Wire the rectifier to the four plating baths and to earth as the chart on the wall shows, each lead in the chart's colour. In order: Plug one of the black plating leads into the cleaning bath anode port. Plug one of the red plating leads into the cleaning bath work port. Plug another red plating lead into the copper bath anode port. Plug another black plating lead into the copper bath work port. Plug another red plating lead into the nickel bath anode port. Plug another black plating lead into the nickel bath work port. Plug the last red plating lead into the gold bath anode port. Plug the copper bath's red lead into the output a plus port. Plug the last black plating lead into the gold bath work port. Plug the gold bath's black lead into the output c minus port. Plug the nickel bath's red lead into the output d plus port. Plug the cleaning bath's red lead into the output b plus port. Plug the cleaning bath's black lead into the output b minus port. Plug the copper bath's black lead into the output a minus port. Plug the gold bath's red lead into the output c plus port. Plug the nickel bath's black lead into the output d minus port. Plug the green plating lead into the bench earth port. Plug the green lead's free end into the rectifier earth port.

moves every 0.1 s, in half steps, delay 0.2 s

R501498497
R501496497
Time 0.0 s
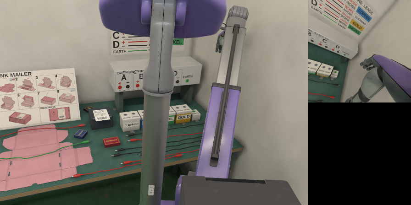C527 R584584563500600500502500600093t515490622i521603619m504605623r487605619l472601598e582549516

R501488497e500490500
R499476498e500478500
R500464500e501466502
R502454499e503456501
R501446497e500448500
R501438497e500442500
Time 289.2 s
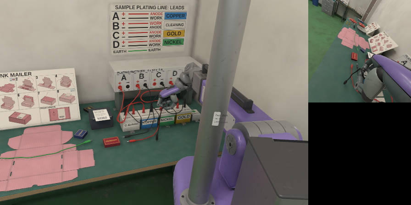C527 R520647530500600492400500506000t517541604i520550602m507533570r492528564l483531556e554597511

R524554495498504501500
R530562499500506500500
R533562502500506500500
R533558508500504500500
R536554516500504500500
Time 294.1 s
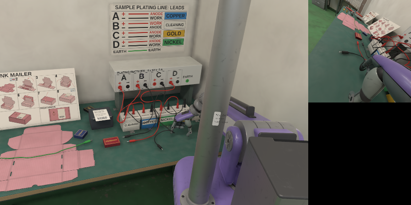C527 R542685540498600491401500517043t515505621i515590622m506537587r492532579l482532570e571628519

R492448490500500500500
R496450491
R499456492
R500472496
R501484497
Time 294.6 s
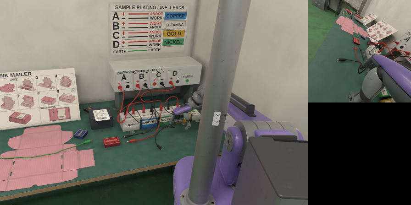C527 R539674538499600492401500517043t515505621i515590622m506537587r492532579l482532570e570618516

hold
hold
hold
hold
R499490498t500502497i500497496
R497480497t500506491i500494491
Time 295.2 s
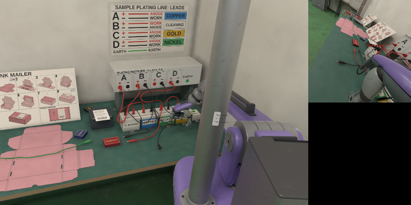C527 R539671538498600491401500517043t515505621i515590622m506537587r492532579l482532570e570617516

R489470494500498500500t501509487i501491486
R481470490499492498500t501511489i501490487
R463484482497484497500t501510492i502490492
R447506475495476498500t501510495i502490496
R431538467492468497500t501510497i501491499
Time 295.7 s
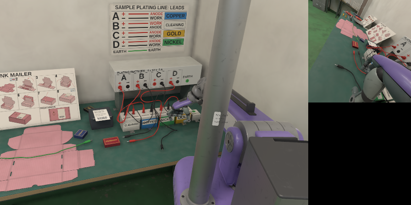C527 R537666537500600491401501514026t516516608i516579607m506537587r492532579l482532570e566612516

R425564463492462497500t501510498
R428580464490460495500t500503500i500495500
R439580470490464497500i500495500
R458572480489474498500t500499500
R476558488489482500500t500502499i500498499
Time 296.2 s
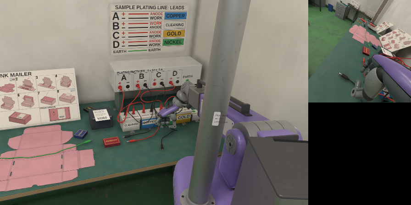C527 R520679529507599485401504485009t517528604i517568606m506536587r492532579l482532570e548625520

R492540495492490501500t500500499i500498499
R499524498496494501500t500503499i501496498m500499498r500499498l500500499
R502510499498498501500t500502500i500500499m501500500r500500499l500500501
Ri500498499m500500499l500500501
Ri499502501m500501501
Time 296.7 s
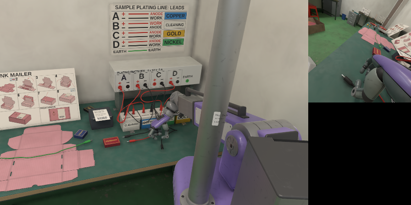C527 R515690526509597480404503473005t517529603i518563604m506536586r492531578l482532570e543634524

Ri500501501
R502498499m500500501
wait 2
R505502496500506500500
R510508492502512499500
R518516486502522499500
R521520483500526500500
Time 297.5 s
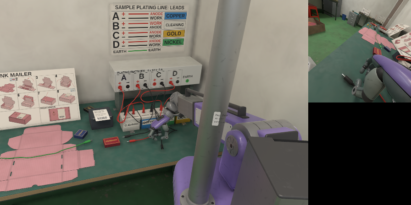C527 R516691526509597479403503475005t517531604i518564605m506536587r492532578l482532570e544635523

R519522484498526501500
R515520488500518500500
R510518492500510500500
R505516496
R502512499
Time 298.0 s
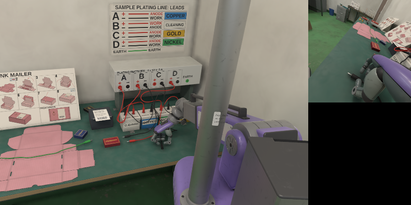C527 R519696523505597478400504493005t517531604i518564605m506536587r492532578l482532570e550639516

R502508499
hold
hold
R502500499t500501500i500499500
Rt500505500i500496499
hold
